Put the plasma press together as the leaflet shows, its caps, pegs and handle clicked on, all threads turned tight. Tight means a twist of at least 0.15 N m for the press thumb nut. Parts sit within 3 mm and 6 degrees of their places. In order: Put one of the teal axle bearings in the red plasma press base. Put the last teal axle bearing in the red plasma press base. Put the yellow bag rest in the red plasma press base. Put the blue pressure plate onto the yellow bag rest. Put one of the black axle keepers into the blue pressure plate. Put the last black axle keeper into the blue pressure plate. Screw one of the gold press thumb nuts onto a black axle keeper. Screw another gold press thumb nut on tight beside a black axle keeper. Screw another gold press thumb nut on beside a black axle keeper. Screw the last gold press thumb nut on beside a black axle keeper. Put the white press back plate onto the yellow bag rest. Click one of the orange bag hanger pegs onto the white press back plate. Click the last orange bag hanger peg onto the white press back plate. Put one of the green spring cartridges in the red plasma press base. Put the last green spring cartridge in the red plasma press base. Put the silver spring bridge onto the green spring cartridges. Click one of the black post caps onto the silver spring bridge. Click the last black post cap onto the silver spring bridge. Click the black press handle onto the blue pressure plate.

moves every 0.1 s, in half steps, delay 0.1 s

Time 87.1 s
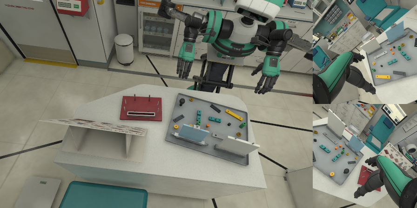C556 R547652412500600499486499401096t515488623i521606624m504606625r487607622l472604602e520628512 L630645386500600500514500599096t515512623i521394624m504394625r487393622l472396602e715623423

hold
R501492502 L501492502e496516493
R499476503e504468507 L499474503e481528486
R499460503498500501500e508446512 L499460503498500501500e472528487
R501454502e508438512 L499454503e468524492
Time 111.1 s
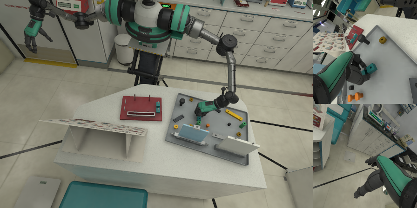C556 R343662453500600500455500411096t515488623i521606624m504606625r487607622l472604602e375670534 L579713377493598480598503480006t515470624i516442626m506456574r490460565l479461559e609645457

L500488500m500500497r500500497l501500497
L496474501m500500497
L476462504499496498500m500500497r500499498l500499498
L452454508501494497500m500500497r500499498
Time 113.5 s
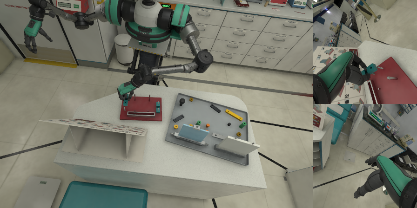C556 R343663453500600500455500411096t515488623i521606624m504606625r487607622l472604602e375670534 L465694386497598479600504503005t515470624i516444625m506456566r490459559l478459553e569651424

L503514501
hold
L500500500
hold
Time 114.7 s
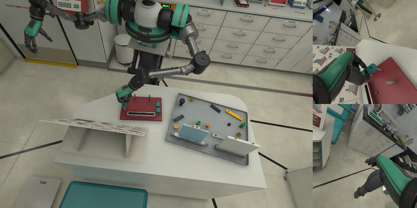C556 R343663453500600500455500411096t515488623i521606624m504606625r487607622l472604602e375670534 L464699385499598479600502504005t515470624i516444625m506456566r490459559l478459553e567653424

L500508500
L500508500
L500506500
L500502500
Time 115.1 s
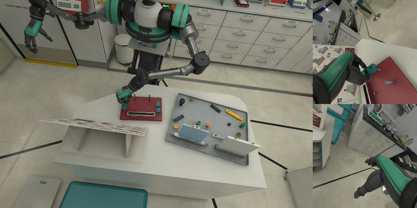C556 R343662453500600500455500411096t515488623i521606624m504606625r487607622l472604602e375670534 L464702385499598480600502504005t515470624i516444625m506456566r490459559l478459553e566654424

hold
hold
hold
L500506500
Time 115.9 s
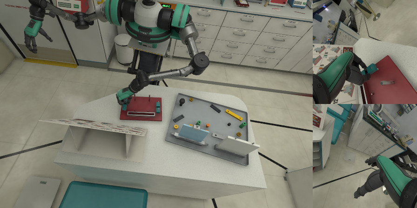C556 R343662453500600500455500411096t515488623i521606624m504606625r487607622l472604602e375670534 L464706385499598480600502504005t515470624i516444625m506456566r490459559l478459553e566656425

L500522500m500500502
L500514500
L499510498i501504499r500500501
hold
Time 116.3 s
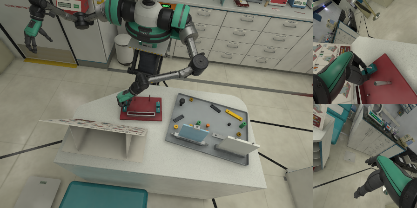C556 R343662453500600500455500411096t515488623i521606624m504606625r487607622l472604602e375670534 L464711386499598480600502504005t515470624i516444625m507456568r490459560l479460554e566658425

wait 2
L500500500t500495499i500502499m500500501l500500501
L502498499t500499500i499496500m500500502r500500502l500500502
Lt500503500i499490500m500499503r500501505l501502503
Lt500504500i499488500m500499503r500501505l501502503
Lt500504500i499489500m500500502r500501503l500501502
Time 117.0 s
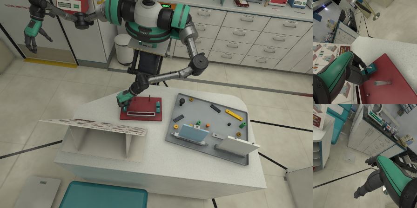C556 R343662453500600500455500411096t515488623i521606624m504606625r487607622l472604602e375670534 L464711385499598480600502504008t515471625i516441625m507456570r490459563l479460556e566658425

L498496501i500495500m500500502r500500501l500500501
L498486501i500499500l500499501
L500476500m500500501
L501474502m500501501
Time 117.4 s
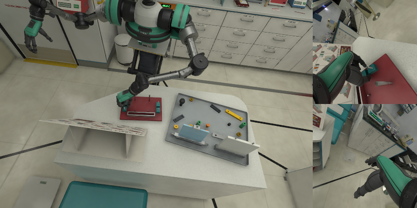C556 R343662453500600500455500411096t515488623i521606624m504606625r487607622l472604602e375670534 L463710385499598480600502504016t515475624i515431625m507455572r490460566l479462559e566658425

L501476502
L500484500m500501501
hold
L500498500
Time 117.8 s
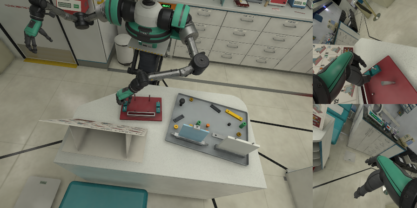C556 R343662453500600500455500411096t515488623i521606624m504606625r487607622l472604602e375670534 L463705385499598480600502504016t515475625i515431625m507456574r490460566l479461559e566656425

hold
hold
Lt500507501i499490500m499499504r500500501
Lt498527501i500472498m498488524r499498516l501501507
Lt498543494i502455490m496454540r497475542l499495528
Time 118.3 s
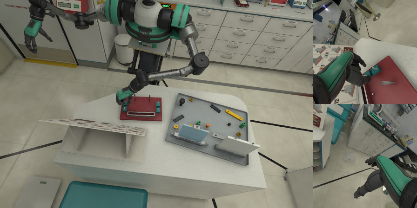C556 R343662453500600500455500411096t515488623i521606624m504606625r487607622l472604602e375670534 L463704385499598480600502504024t515479625i515425625m506456577r490460567l479461559e566656425

Lt500549483i502456485m497423529r496435544l494461544
Lt500535482i505468485m500428507r498414518l489422522
Lt500519487i505483490l492426497
Lt501506494m501485494l496456480
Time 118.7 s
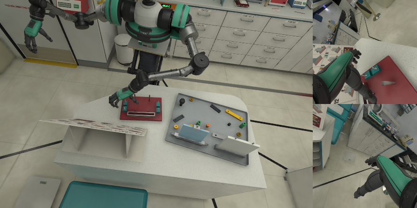C556 R343662453500600500455500411096t515488623i521606624m504606625r487607622l472604602e375670534 L463704385499598480600502504096t514530613i518377612m503384614r486399616l470421606e566656425

Lt501502497i501498498r501492495l501487489
L503498501t501496503i500504504m500503503r501501502l504502502
L510492501500498500500t500490508i500510508m500509507r500508508l504509508
L522482500500492500500t500489509i500513510m500513510r500511509l502504504e520484501
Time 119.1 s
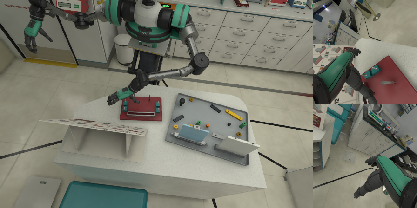C556 R343662453500600500455500411096t515488623i521606624m504606625r487607622l472604602e375670534 L464704385499598480600502504096t515534609i521372610m504372611r488372607l471381590e566656425

L543472500502482499500t500490507i500507505m500508506r500508506l501503503
L568464501503474501500i500506504m500505504r500506504l500502502
L591456499506464501500t500501500i500502501m500500499
L607456498506458501500t500503498i500504502m500502500l500501501
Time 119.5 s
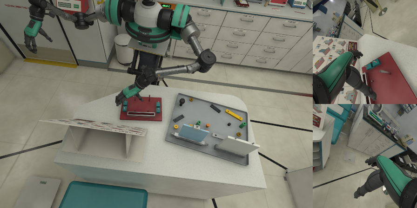C556 R343663453500600500455500411096t515488623i521606624m504606625r487607622l472604602e375670534 L473699385501598480599502516096t515523617i521383617m504382619r488382615l472385595e575652427

L616460497506454501500t500502498i500501501m500502501
L620466497508452502500t500497501
L622476496508452502500i500501500m500499500
L623486493507450503500t500499501i500500499m500500501
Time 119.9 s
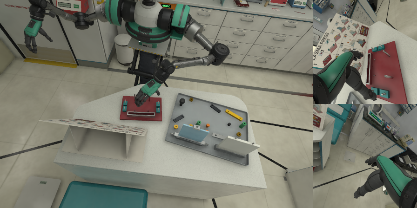C556 R343662453500600500455500411096t515488623i521606624m504606625r487607622l472604602e375670534 L498690385505599486587503548096t515524616i521385619m504384619r487384616l472386596e594647438

L623498490505448504500t503500501i500499500
L625508489507450503500t501500500
L624512487506450506500t499499500
L624516487506450506500
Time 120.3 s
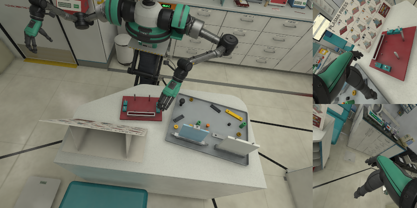C556 R343662453500600500455500411096t515488623i521606624m504606625r487607622l472604602e375670534 L528689383505600493559503580096t516522618i521384619m504384620r487384616l472387596e608642454

L625512489503452505500t499500500
L626504491503454505500
L624500492503454505500
L624500494501454504500e516482557
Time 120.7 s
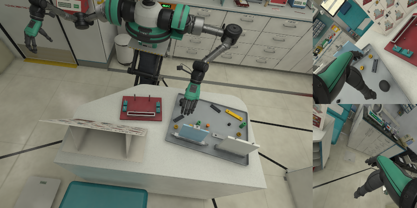C556 R343662453500600500455500411096t515488623i521606624m504606625r487607622l472604602e375670534 L556691381502600497526502596096t515522618i521384619m504384620r487384616l472387596e616636470

L624504494501454504500
L625508493501454504500
L625516496501452502500
L622516496500452500500
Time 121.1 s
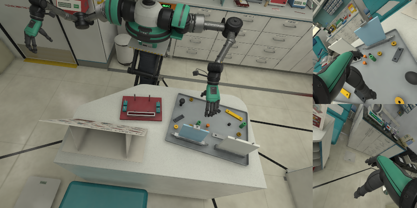C556 R343662453500600500455500411096t515488623i521606624m504606625r487607622l472604602e375670534 L583692380499600498491502600096t515522618i521384619m504384620r487384616l472387596e618632481

L622518496500452500500
L622520496499452503500
L622522496498452501500
L618524496498452501500
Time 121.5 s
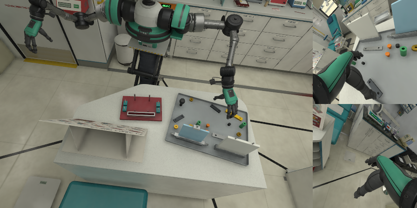C556 R343662453500600500455500411096t515488623i521606624m504606625r487607622l472604602e375670534 L607696379498600497460502592096t515522618i521384619m504384620r487384616l472387596e619630485

L602524497498458501500
L583524498499466498500
L554524498499478498500
L528524498500488500500
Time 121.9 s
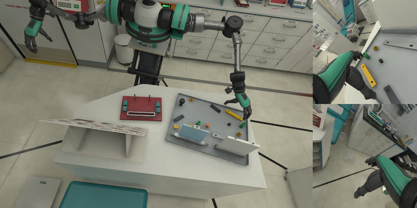C556 R343662453500600500455500411096t515488623i521606624m504606625r487607622l472604602e375670534 L631702379498600495432502573096t515522618i521384619m504384620r487384616l472387596e618631482

L512526499
L502526499
L499518498
hold
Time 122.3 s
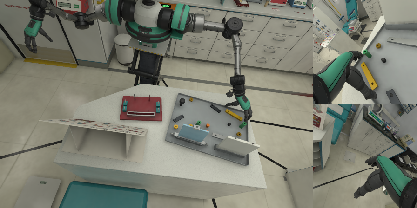C556 R343662453500600500455500411096t515488623i521606624m504606625r487607622l472604602e375670534 L634707379498600495429502571096t515522618i521384619m504384620r487384616l472387596e618632480

hold
L498498501
L499500503
L499506503
L499516503500498500500
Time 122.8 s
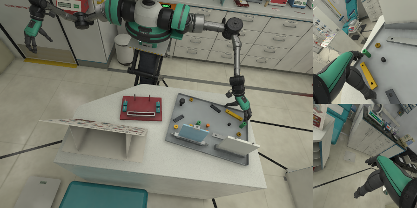C556 R343662453500600500455500411096t515488623i521606624m504606625r487607622l472604602e375670534 L634708379499600495429502571096t515522618i521384619m504384620r487384616l472387596e618632480

L499522503
L501524502
L500518500
L500510500
